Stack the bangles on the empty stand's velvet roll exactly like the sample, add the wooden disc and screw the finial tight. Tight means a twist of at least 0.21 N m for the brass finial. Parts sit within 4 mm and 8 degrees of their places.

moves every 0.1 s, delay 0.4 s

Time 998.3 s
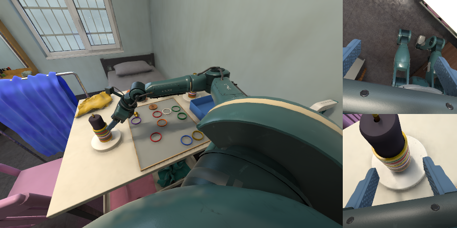C541 R430595344429571494491500600067e542547353 L402539238499600500565501576110e409486163 E450541

R514512523500518500500
R514513524500517500500
R516514525500517500500e506503498
R517516527500518500500e505503498
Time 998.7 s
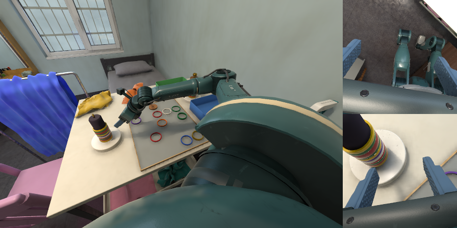C541 R436599353430571511516500599067e548549352 L402539238499600500565501576110e409486163 E450541

R517516527500517500500e505505498
R515515524500514499500e503504499
R512511519500511500500
R506505510501506500500
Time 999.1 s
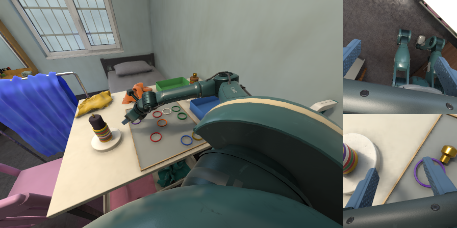C541 R441605362434571526538500593067e551551351 L402539238499600500565501576110e409486163 E450541

hold
R500500500
hold
R499501500500500500496
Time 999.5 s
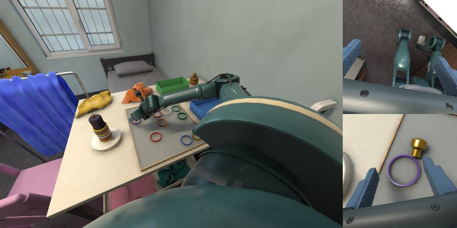C541 R448611372442571540557500582067e553552350 L402539238499600500565501576110e409486163 E450541

R494508502499503500500
R490515504499505500500
R492518504500504500500
R496515502
R499509500
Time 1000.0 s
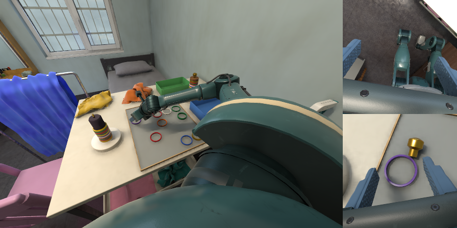C541 R448611373442571541558500582065e553553350 L402539238499600500565501576110e409486163 E450541

R500504500
hold
hold
R500500500500500500487
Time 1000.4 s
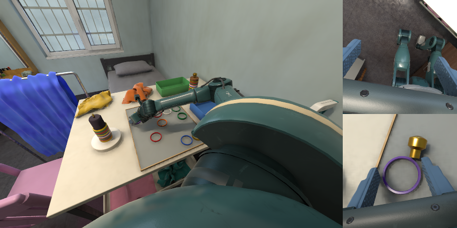C541 R445617374444571544562500579063e548557351 L402539238499600500565501576110e409486163 E450541

hold
hold
hold
hold
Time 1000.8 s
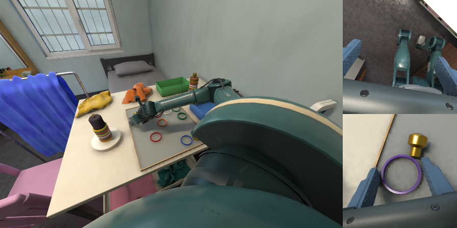C541 R445618374444571544562500579063e548557351 L402539238499600500565501576110e409486163 E450541

hold
R500486494
R499472488500499500500
R493463485500493500500
R488463485500487500500
R484463485500483500500e500481503
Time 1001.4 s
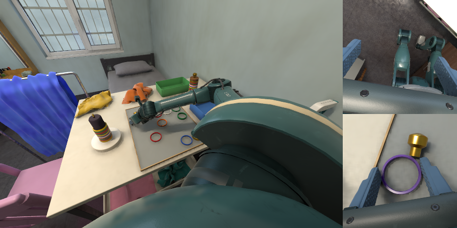C541 R445618374444571544562500579059e548557351 L402539238499600500565501576110e409486163 E450541

R483464483500482500500e498481503
R483464484499482500500e496487502
R483465484499482500500e494489502
R483465484500482500500e492489502
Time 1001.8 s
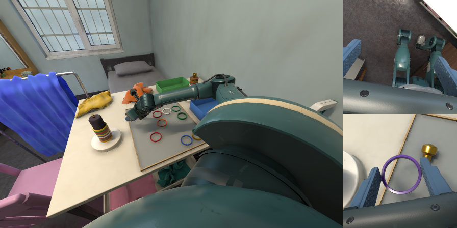C541 R443607369442571540556500583059e549552351 L402539238499600500565501576110e409486163 E450541

R483466482500482500500e489489503 Le500501500
R482470480500482500500
R479475476500482500500
R473480470500482500500
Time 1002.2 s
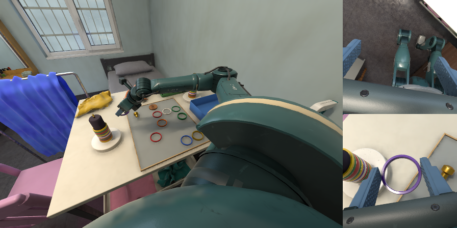C541 R435590361433571521530500595059e548546352 L402539238499600500565501576110e409486163 E450541

R469488466500483500500
R472495469500487500500
R480499476500491500500
R490501486
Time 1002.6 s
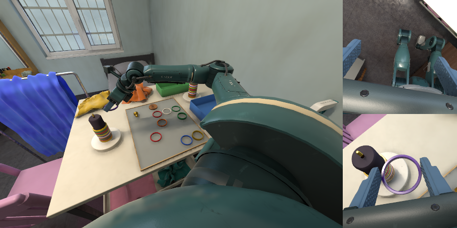C541 R428577353429571503504500600059e542542353 L402539238499600500565501576110e409486163 E450541

hold
hold
R500500501
R500502500
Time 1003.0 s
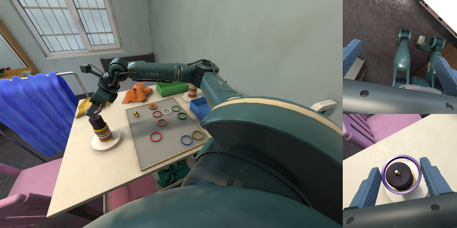C541 R417574340431571489484500599059e530542354 L402539238499600500565501576110e409486163 E450541

R500511500500499500500
R500521500
R500525500e503505500
R500524500e502505500
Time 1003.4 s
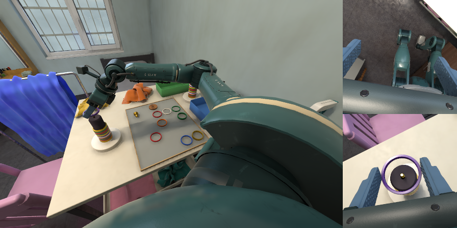C541 R416574339431571488484500599059e529542354 L402539238499600500565501576110e409486163 E450541

R500525500
R500528500
R500523500
R500516500
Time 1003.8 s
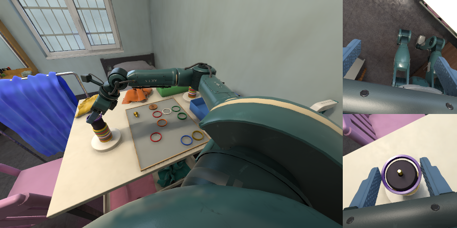C541 R416582339431571488483500598059e529545354 L402539238499600500565501576110e409486163 E450541

R500507500
hold
hold
R500500500500500500514
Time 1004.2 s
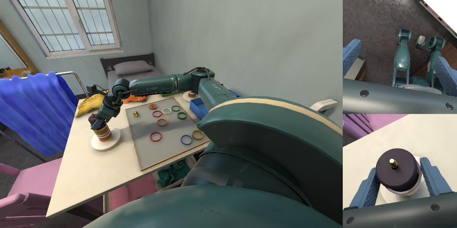C541 R416592339431571488483500598059e529548353 L402538238499600500565501576110e410486163 E450541

R500500500500500500508
hold
hold
R503499501
R516497503
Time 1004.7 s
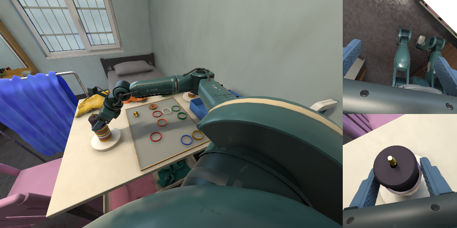C541 R416593339431571488483500598059e529549353 L402538238499600500565501576110e409486163 E450541

R532496507
R544499515
R548503522
R546508529
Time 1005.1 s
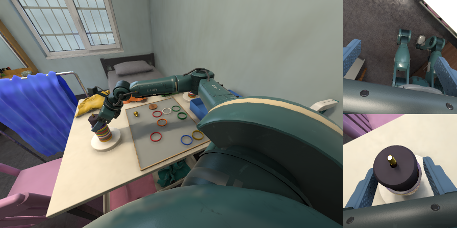C541 R416593339431571488483500598067e529549353 L402538238499600500565501576110e410486163 E450541

R543511533
R543513536
R542513535e532495489
R542513535e526494490
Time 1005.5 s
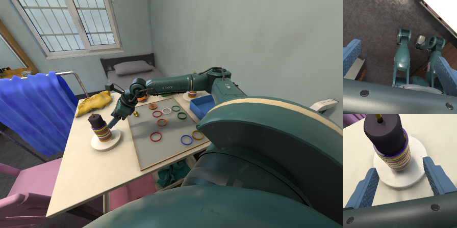C541 R432592345430571488483500599067e546548352 L402538238499600500565501576110e409486163 E450541

R542513536
R543514536
R543513536
R542513535
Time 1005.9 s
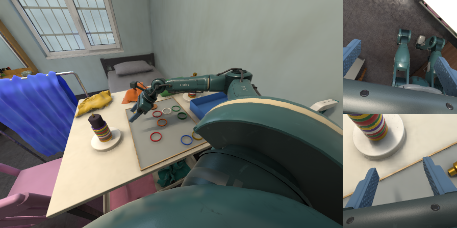C541 R451597359430571488483500599067e561547348 L402539238499600500565501576110e409486163 E450541

R542513535
R542513535
R540513534
R534511529
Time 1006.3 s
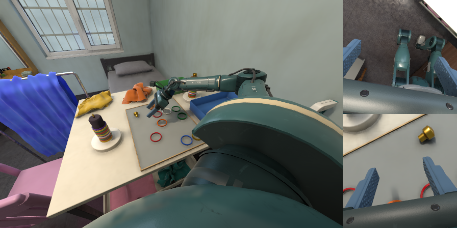C541 R468603375430571488483501599067e570546344 L402539238499600500565501576110e409487163 E450541

R526508522
R514504512
hold
hold
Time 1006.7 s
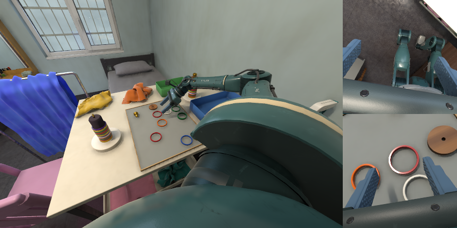C541 R484608388430570488483500599067e572546343 L402539238499600500565501576110e409487163 E450541

hold
R494508498
R489516497
R491519498
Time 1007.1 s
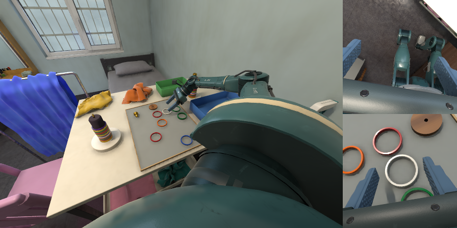C541 R493611396430570488483500598067e571547343 L402539238499600500565501576110e409486163 E450541

R496516499
R499509500
R500504500
R500501500
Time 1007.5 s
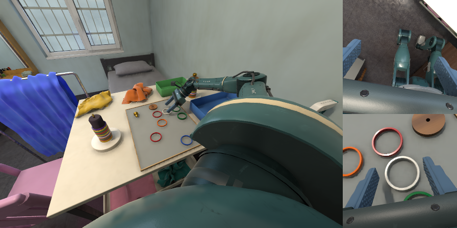C541 R491613395430571488483500598067e570549344 L402539238499600500565501576110e409486163 E450541

hold
R500500500500500500483
hold
hold
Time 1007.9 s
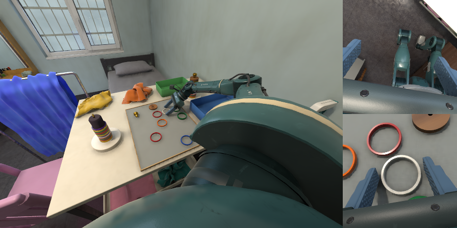C541 R490618395430571488483500599067e568550345 L402539238499600500565501576110e409486163 E450541

hold
hold
hold
R497484498500500500504
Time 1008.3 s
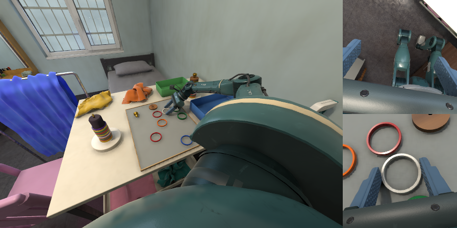C541 R490618395430571488483500599058e568550345 L402539238499600500565501576110e409486163 E450541

R493470495
R482465486
R469470477
R461473472
R461475471
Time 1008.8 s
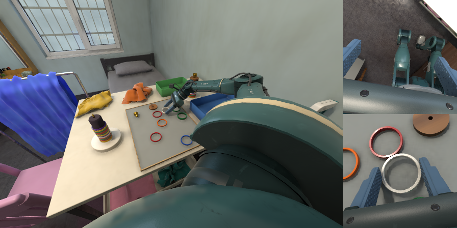C541 R489614394430571488483500599057e569550344 L402539238499600500565501576110e409486163 E450541

R461475470e493495505
R461474471
R460474471
R460476470
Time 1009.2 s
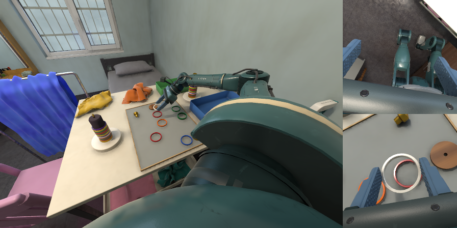C541 R476602384431571488483500599057e571546344 L402539238499600500565501576110e409486163 E450541

R461475470
R461475471
R461475471
R460476471
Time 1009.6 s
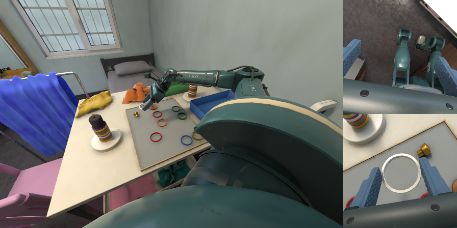C541 R459591372431571488483500598057e567545346 L402539238499600500565501576110e409486163 E450541

R459479470e467494509
R458482469e464494508
R457488468500500501500e462495506
R459494469e460497504
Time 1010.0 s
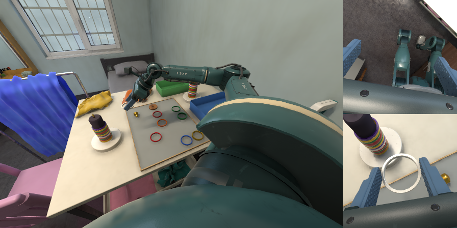C541 R443581359431571488483500598057e557545350 L402539238499600500565501576110e409486163 E450541

R465497473e466495502
R474500480e472498500
R486500489
hold
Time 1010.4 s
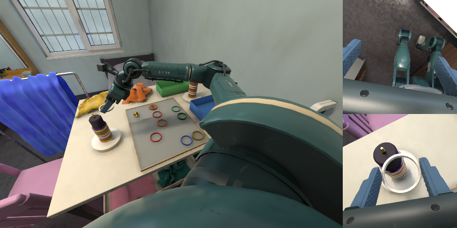C541 R425575346430571488483500598057e541543353 L402540238499600500565501576110e409487163 E450541

hold
R500500501
hold
R500502500
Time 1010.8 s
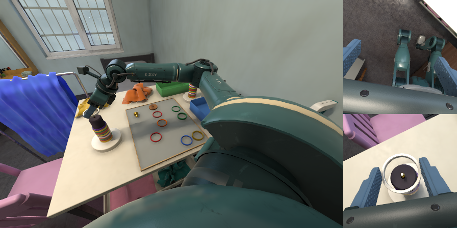C541 R416574339430571488483500599057e529542354 L402539238499600500565501576110e409487163 E450541

R500511500
R500520500
R500523500
R501523500
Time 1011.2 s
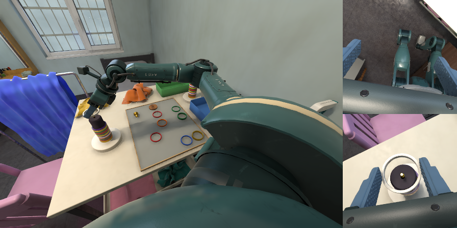C541 R416574339430571488483500598057e529542354 L402539238499600500565501576110e409487163 E450541

R501523500
R500524500
R500520500
R500513500
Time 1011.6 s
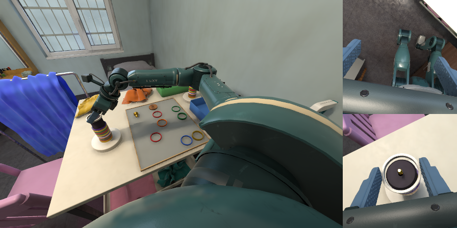C541 R416582339430570488483500598057e529545354 L402539238499600500565501576110e409487163 E450541

R500506500
hold
R500500500
hold
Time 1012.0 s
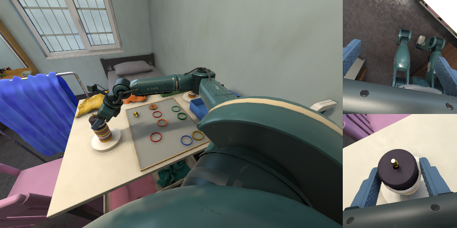C541 R416590339430570488483500598057e530548353 L402539238499600500565501576110e409487163 E450541

R500500500500500500514
R500500500500500500510
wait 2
R502500500
R515498503
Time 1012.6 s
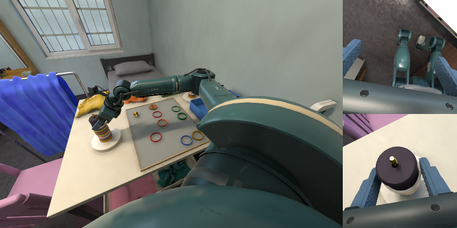C541 R416592339430570488483500598057e529549353 L402539238499600500565501576110e409487163 E450541

R530496507500501500500
R541498514500502500500
R545504520500504500500
R544510528500506499500
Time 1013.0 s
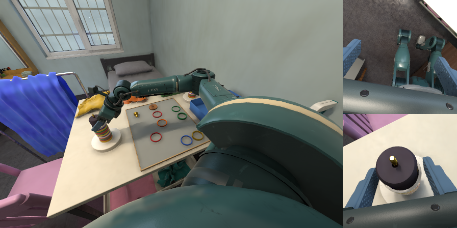C541 R416592339430571488483500598067e530549353 L402539238499600500565501576110e409487163 E450541

R540514533500507499500
R538517536500508500500
R538517537500509500500
R538516536500509500500
